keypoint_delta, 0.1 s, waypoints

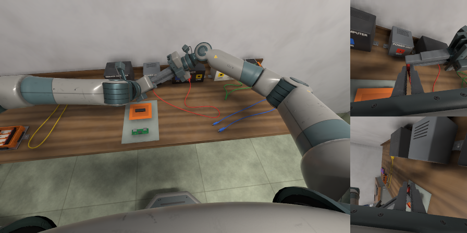R -103 468 528, -86 50 -10, 50 86 6, 10. L -105 471 497, 27 61 74, 86 -50 11, 10. Base. Camera 567, 0 82 57, 100 0 0

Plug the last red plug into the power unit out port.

R500500500504508500495492499 L499499499493506499510496501 B500500500
